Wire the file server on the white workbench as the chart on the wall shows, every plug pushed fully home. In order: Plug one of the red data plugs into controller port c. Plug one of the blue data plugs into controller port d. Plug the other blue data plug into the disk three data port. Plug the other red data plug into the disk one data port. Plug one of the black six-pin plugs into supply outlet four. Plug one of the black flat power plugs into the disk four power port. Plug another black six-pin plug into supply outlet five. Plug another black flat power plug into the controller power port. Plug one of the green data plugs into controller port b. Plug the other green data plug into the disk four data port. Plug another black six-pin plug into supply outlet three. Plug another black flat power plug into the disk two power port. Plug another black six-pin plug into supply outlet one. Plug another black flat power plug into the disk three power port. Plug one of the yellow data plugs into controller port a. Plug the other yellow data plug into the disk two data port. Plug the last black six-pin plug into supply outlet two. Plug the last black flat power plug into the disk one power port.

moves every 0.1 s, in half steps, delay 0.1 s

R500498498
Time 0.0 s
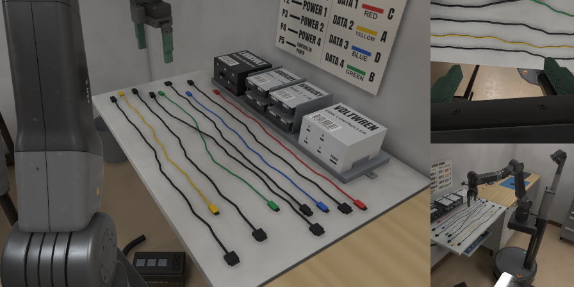C537 R463591456500600500565500424110e448511367

B500504498
B500514494
B500527488
B499539482
B499549478
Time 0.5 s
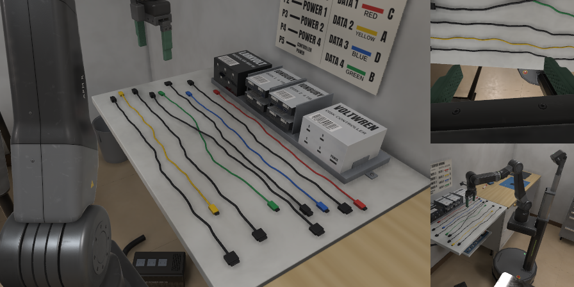C537 R461590463500600500563500422110e443511375

B500557475
B500560473
B500560472
B500558473
B500552476
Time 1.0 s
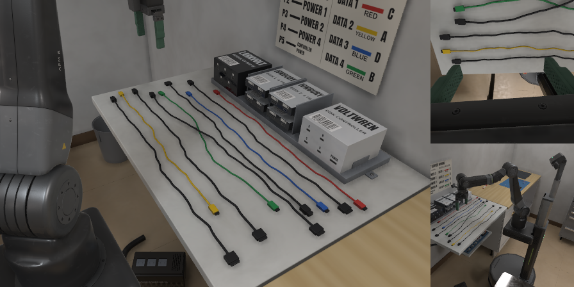C537 R456591485500600500554500416110e429511399

B500543480
B500532486
B500519491
hold
hold
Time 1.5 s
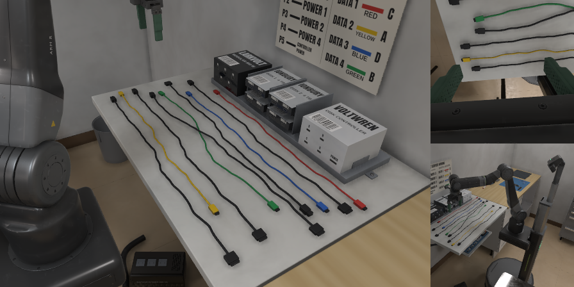C537 R455591495500600500550500414110e424511410

hold
hold
hold
hold
hold
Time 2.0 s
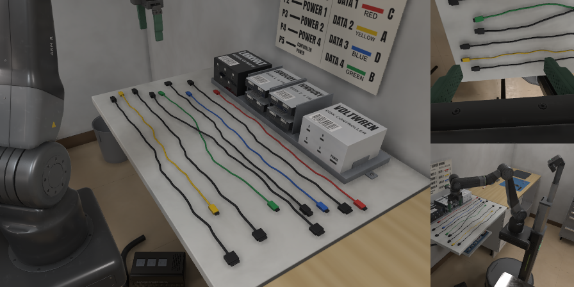C537 R455591495500600500550500414110e424511410

R509500489500506500460
R520504477500514498460
R539508461502520498460
R556510444502524498500
R567512433502524496460
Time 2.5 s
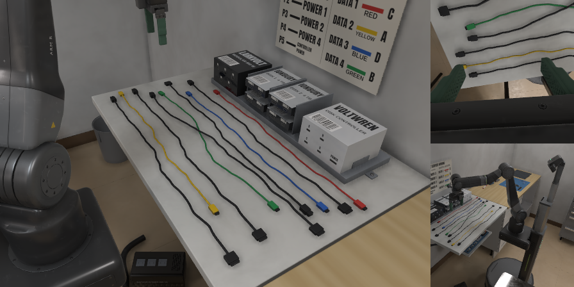C537 R463593487501600501538500407080e426509405

R572516429500524496460
R574516427500526498461
R574516427500526498500
R574516425500524496500
R574516425500524496500
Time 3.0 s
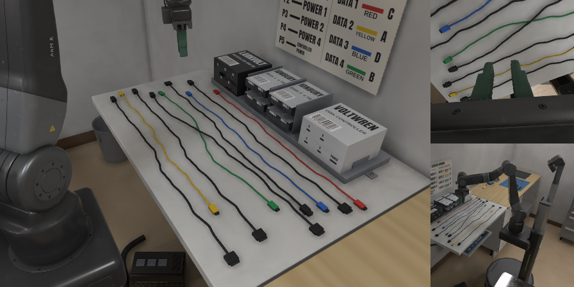C537 R483597468504600501515500401023e431506397

R574516427500524496500
R574516427500526496500
R574516427498526496500
R574516427498524496500
R574516427498524496500
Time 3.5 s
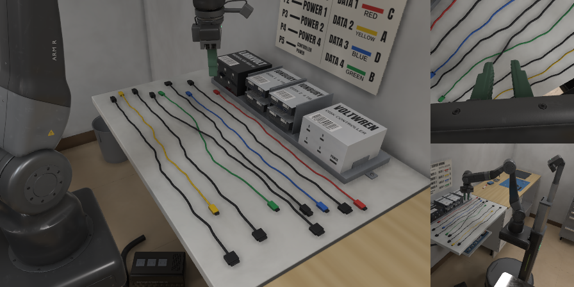C537 R504602448506600499491500400023e438506392

R574516427500524496500
R574516427500526496500
R574516427498526496500
R574516427498524496500
R574516427498524496500
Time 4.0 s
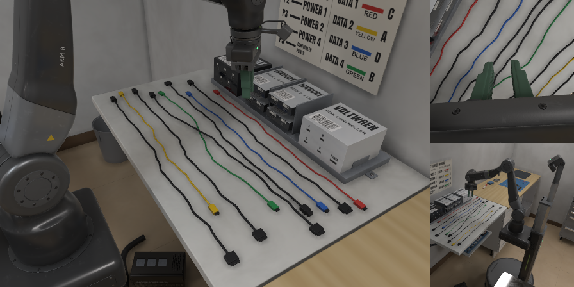C537 R525607429509600497467500406023e448508390

R574516429498524498500
R572516429498526498500
R572516429498526496500
R572516427498524496500
R574516427498524496500
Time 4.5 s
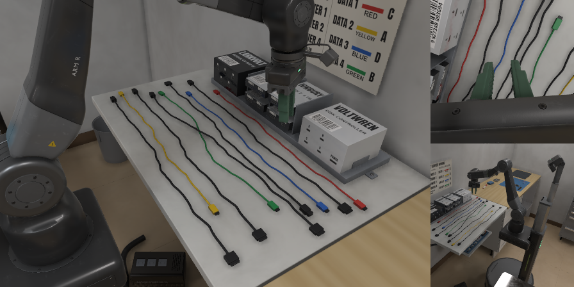C537 R546612409510599494446500416023e461513387

R574516429496526496500
R574516429496524498500
R572518429498524498500
R571524431498526496500
R571530435496526496500
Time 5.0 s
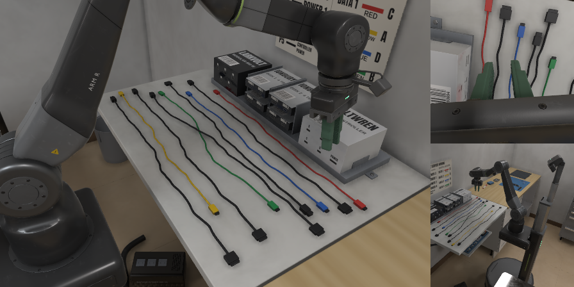C537 R567618390510599490427500432023e478522384

R566548447496524498500
R559564460498524498500
R544576479498520496500
R529574494498514496500
R516556503
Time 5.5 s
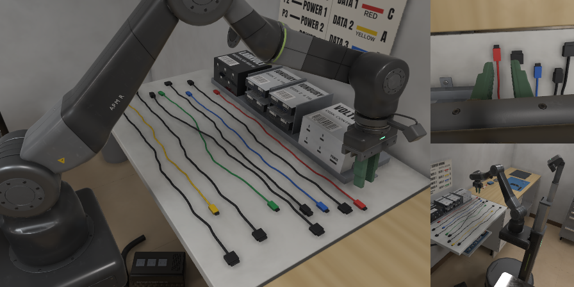C537 R582636381509599486415500448023e494536383

R508534505500502500500
R500514504
R498502502
hold
hold
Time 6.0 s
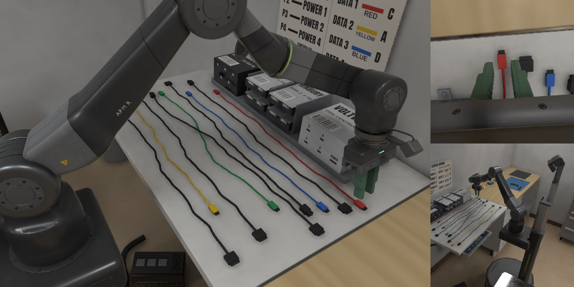C537 R583640382509599486414500448023e496539384

hold
hold
R496498500
R496496502
R496496502
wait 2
R498510500
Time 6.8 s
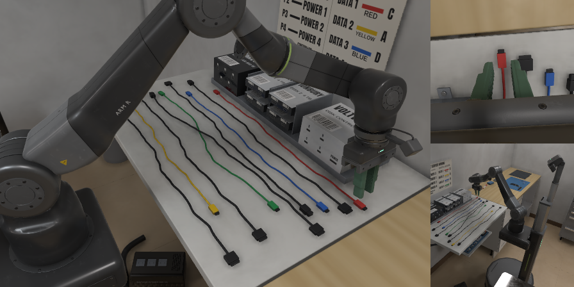C537 R583640382509599486414500448023e496539384

R498522500
R498532500
R498534502498502498500
R498528502
R498516502500500500500
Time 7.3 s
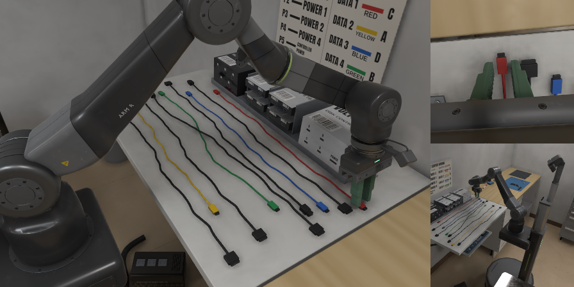C537 R583648382509598485414500449023e499542385

R498504500
R498500500
R498498500500500500477
hold
hold
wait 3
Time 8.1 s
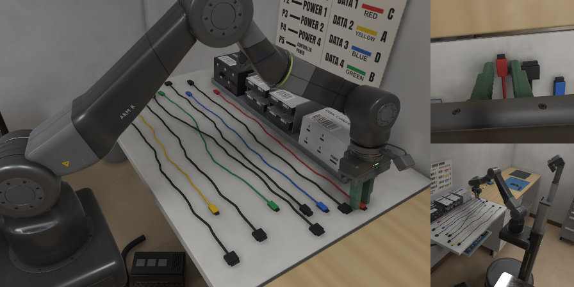C537 R583649382509598485414500449023e499543385

hold
hold
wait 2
R494492498
R490482495500498500500
R487468493500490500500
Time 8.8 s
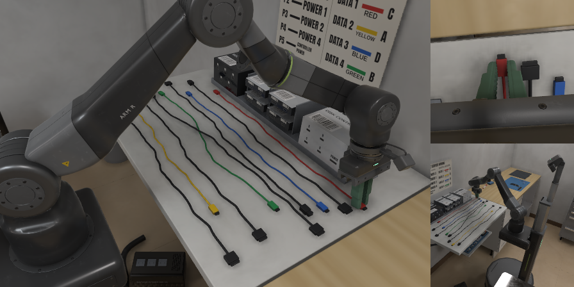C537 R582648381509598485414500449013e498541385

R481456492500480500500
R472446494500472500500
R470442498500466500500
R465446505500464500500
R463450513500464500500
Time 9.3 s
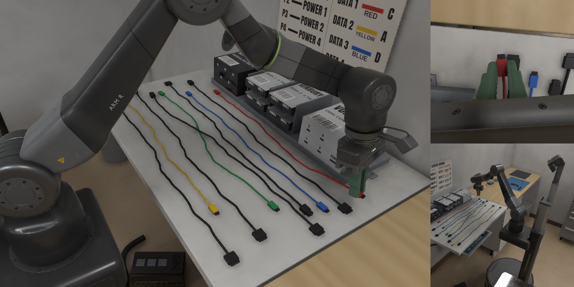C537 R576635380513598488429500430013e488530382

R462454523500464500500
R461460533500464500500
R461468539500464502500
R460474545500464502500
R462480549500464500500
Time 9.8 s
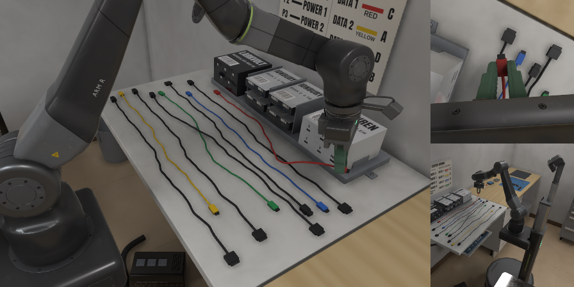C537 R566625388516598492457500410013e476520383

R462486551500464500500
R464490551500464500500
R466492554500464500500
R466498556500464500500
R470500556502464500500
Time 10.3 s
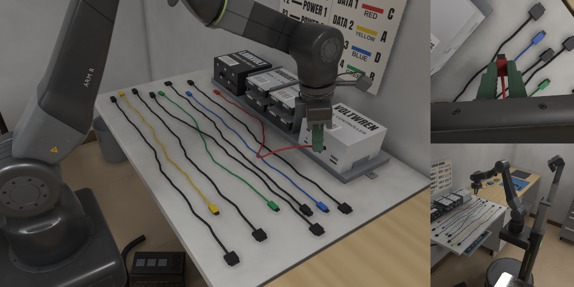C537 R557622403518598498491499400013e468516387

R472506556502464500500
R476514554500464500500
R482524553500464500500
R488534549500464500500
R499542538500464500500
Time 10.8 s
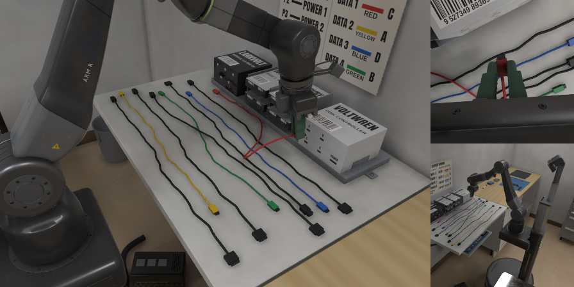C537 R551626418517598504526499403013e468518393

R508548529502464500500
R511546519502470500500
R511540511500480500500
R508526505500490500500
R504514502
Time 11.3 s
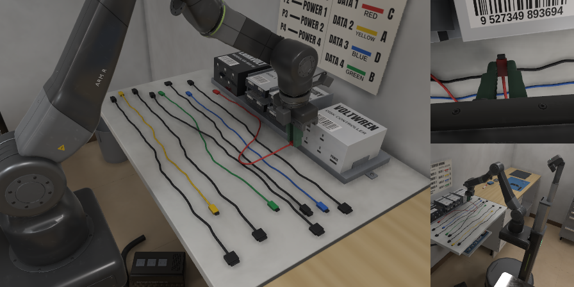C537 R553639425515599508550500414013e475524397

R502506500
R500500500
hold
hold
hold
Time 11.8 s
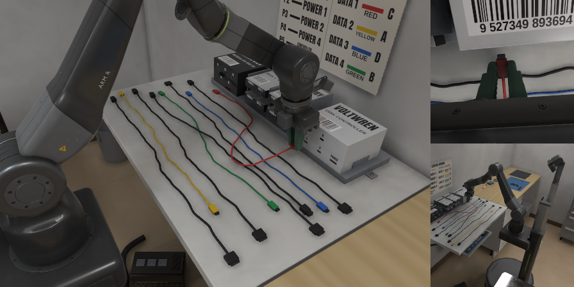C537 R554640425515598509551500414013e475525397

hold
hold
R498500498
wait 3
R504498502500498500500
R508498505
R510498505
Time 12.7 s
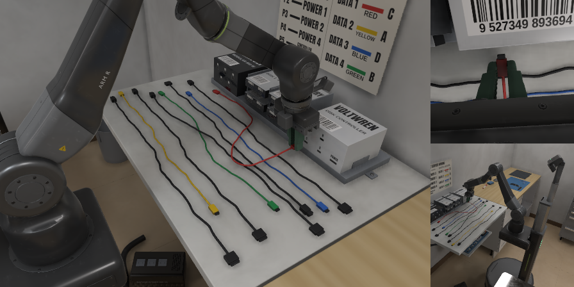C537 R554640425515598509551500414013e476525398

R510498507
R510498507
R508498507
R508498505
R508498505
